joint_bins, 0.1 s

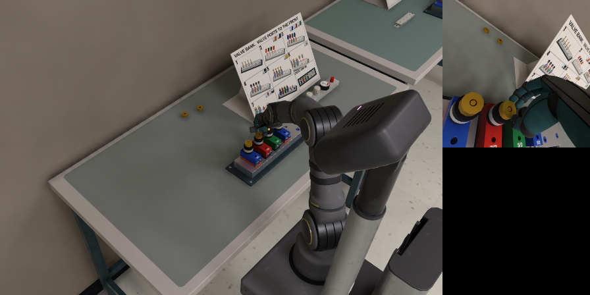R joints 33 20 0 111 -1 12 1, 474 -253 118, 0 0 -100, 84 -55 0, 17, tips 4 34 99, 20 63 106, 6 63 105. Torso joints 586. Base. Camera -188 634 1173, 48 -51 -71, -72 -69 0

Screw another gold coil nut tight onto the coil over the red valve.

128 128 128 128 128 128 128 5 128 126 129 128 128 128 128 128 128 128 128 128 128
